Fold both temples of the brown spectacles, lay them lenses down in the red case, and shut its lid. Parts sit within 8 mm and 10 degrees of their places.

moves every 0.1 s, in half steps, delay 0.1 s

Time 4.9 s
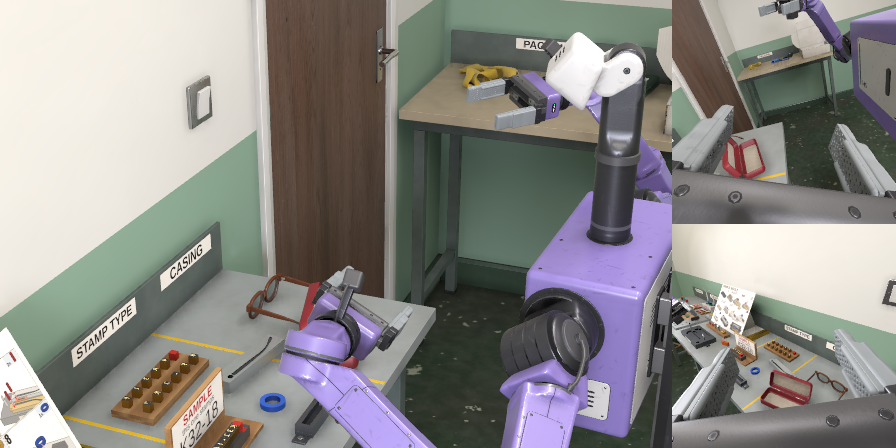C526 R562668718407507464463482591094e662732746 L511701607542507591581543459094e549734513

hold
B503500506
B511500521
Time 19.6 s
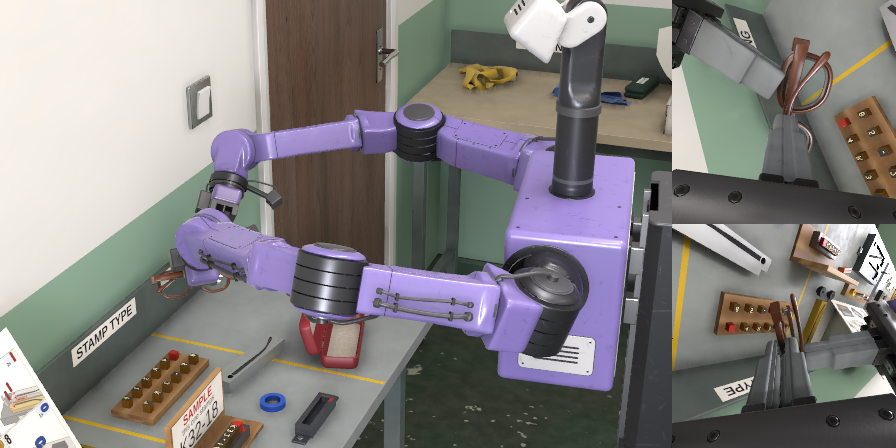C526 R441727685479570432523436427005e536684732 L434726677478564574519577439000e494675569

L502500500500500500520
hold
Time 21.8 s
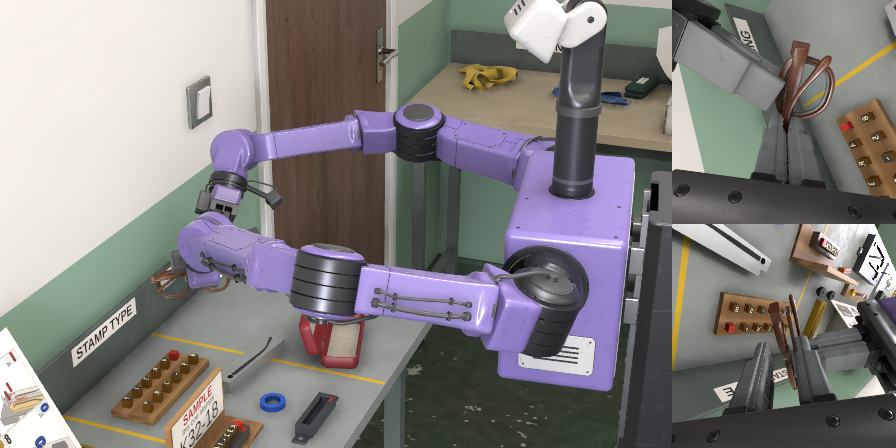C526 R441727685479570432523436427024e536684732 L434728679477563574519578440006e493676570

R509480520502496502500 L502500500
R519472531504488508500 L508502502498496496500
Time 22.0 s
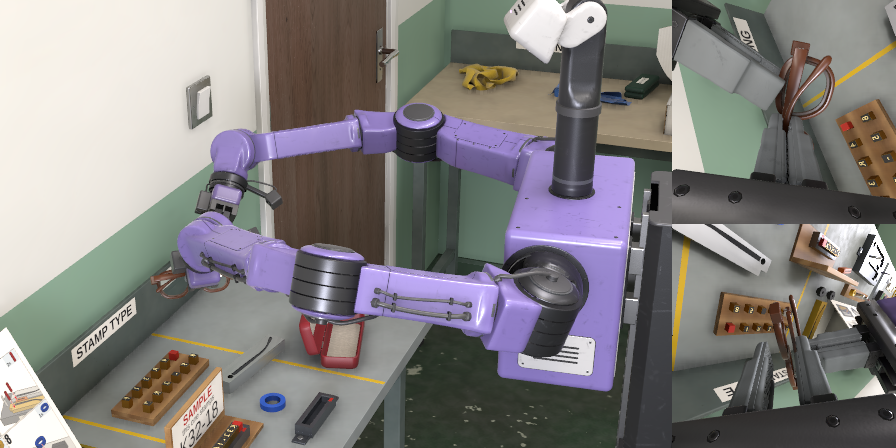C526 R441727685479570432523436427024e536684732 L434728679477563574519578440006e493676570

R529470537509480514500 L518504503494492492500
R537472539515470519500 L534508505490484488500
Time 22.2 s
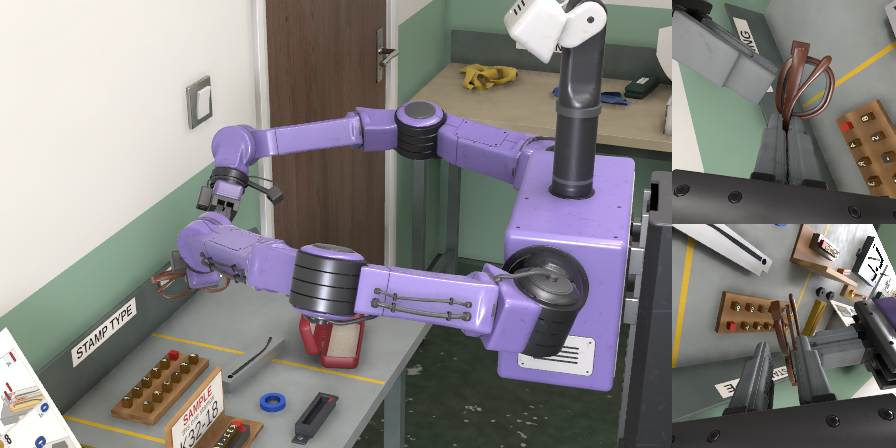C526 R442725687480571432525437427024e536683733 L434728679477563574519578440006e493676570

R543476536517464525500 L548510506485476483500e521426533
R545476534519460527500 L560514508481468479500
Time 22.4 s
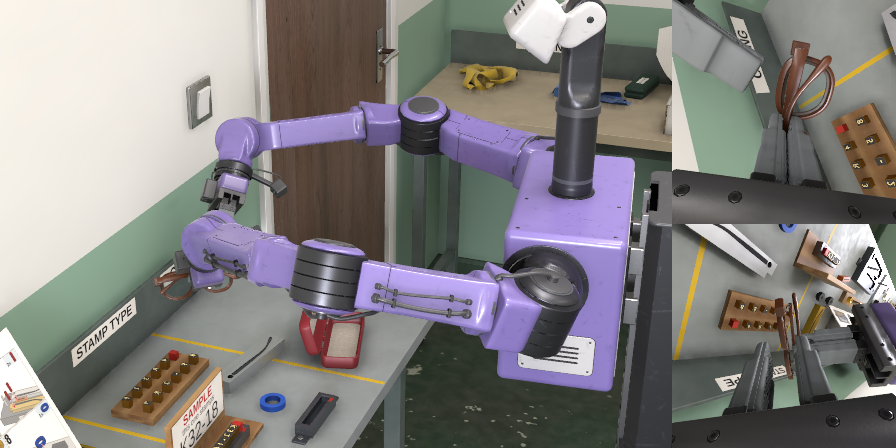C526 R444723690481572433532440427024e538681736 L436729679476565572523576439006e494673571

R547478532519458529500 L564516506479464477500
R547476530521458529500 L568518505477462475500
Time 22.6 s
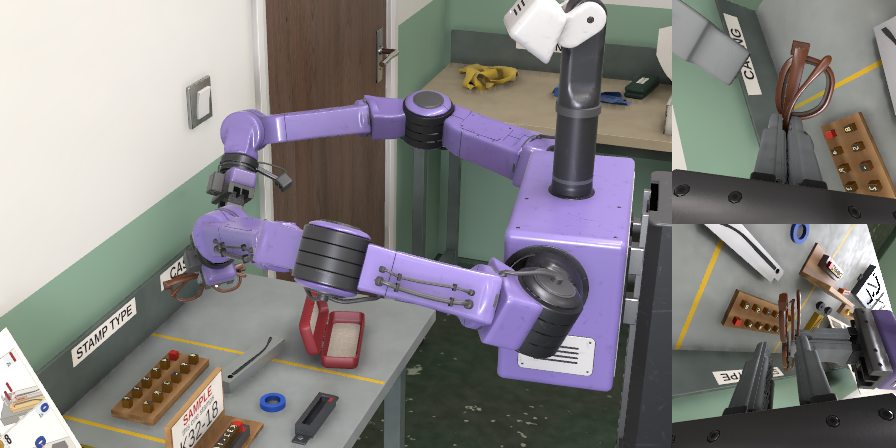C526 R447721692482574435544446428024e541680738 L440729680475569567531572438006e496667574

R549480530521458529500 L568518505477462475500
R557492528519460527500 L570518505477460475500
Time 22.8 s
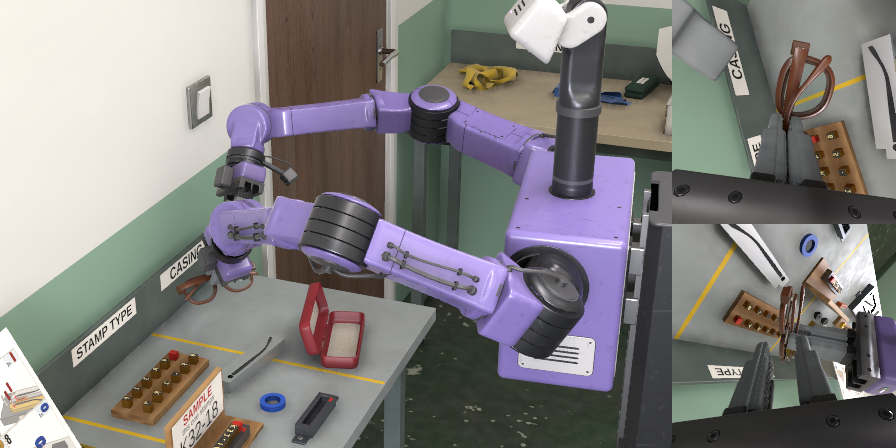C526 R452719695484576437558456432024e545677742 L447731681473576559544564438006e500657581

R569510527517464525500 L570518503477460475500
R589536525515468521500 L572518503477460475500
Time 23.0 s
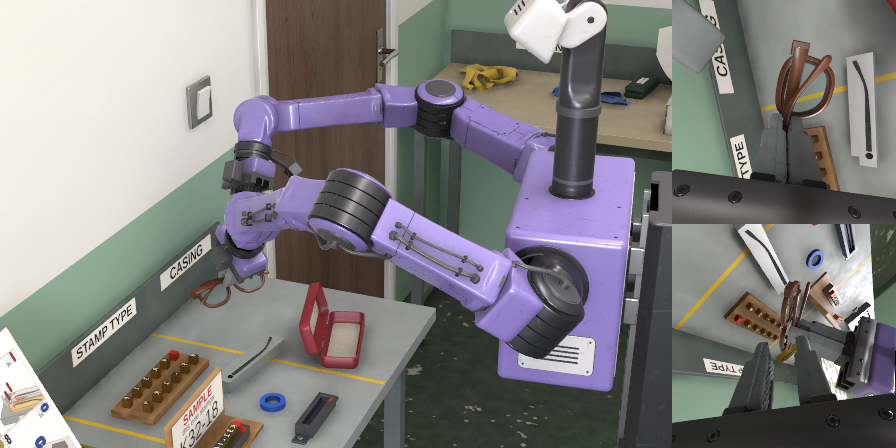C526 R455718697484578439566462435024e546676744 L451732681473580554552559438006e502655584

R609560522515472519496 L572518503477462475500
R623578522513474518500 L572518503475462475500
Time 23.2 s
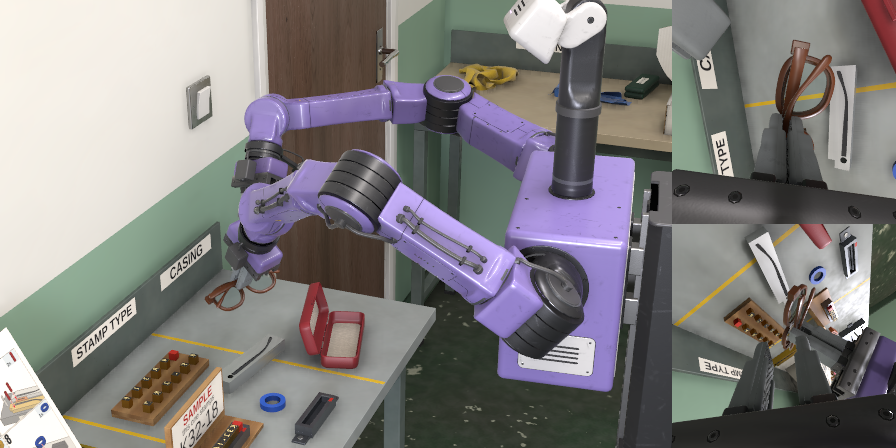C526 R460719699484579441574469440024e551676749 L456734681473585546562552441006e506651589

R629586517513474516497 L574518505475462475500e540478565
R631588515511474516500 L576516509477460475500e538484567
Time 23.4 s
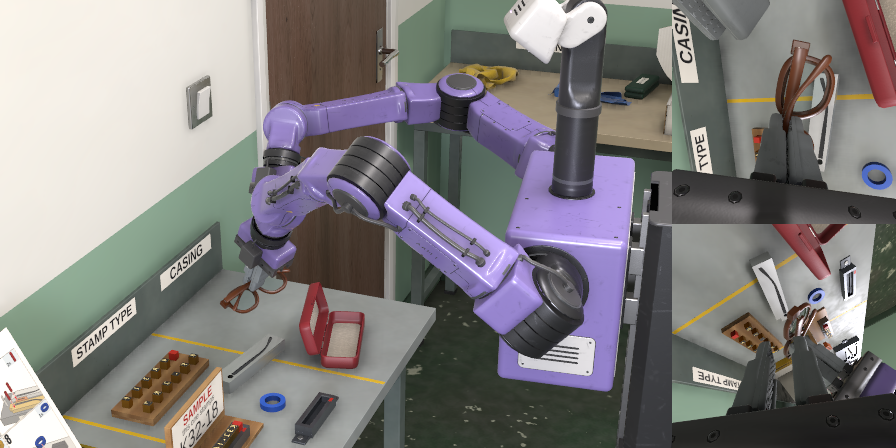C526 R469725701484581443579476444020e559677755 L461735682474589538571544445006e508648593

R630588511511474516497 L579516513477460475500e536490565
R628588505511476516500 L581516517479460475500e534498563
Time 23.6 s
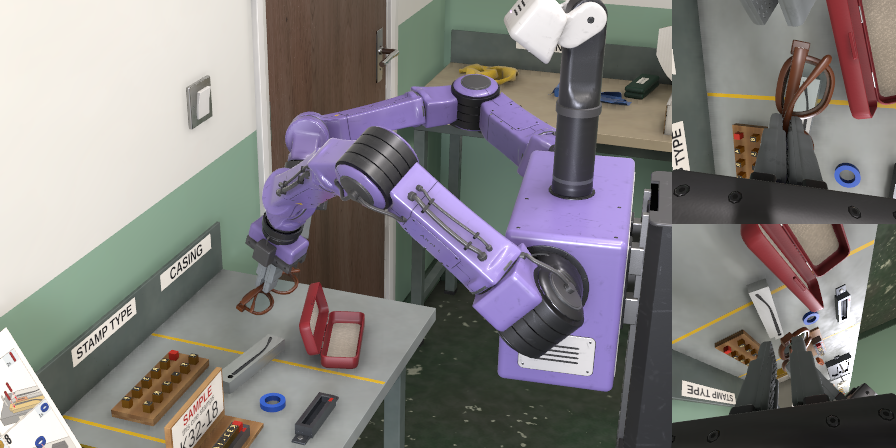C526 R479732702485582445584481448017e567680760 L467736682477593530579536450006e511647598

R624588499511476516496 L583520521479460475500e530506565
R622586492511476516500 L589530527479460473500e524518565
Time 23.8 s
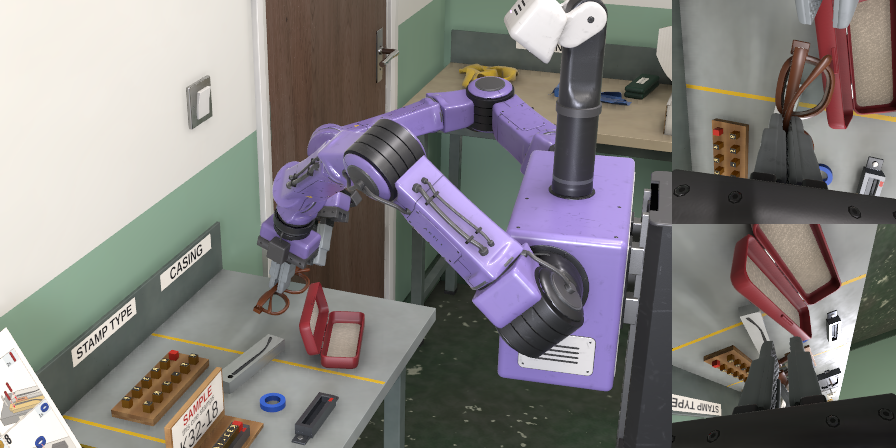C526 R489738703484583446587486454014e575682763 L473738683480596522586528457006e514646603

R620586488511476516500 L595540531479460473500e512532562
R618586486511476516500 L601556536481462475500e496552558
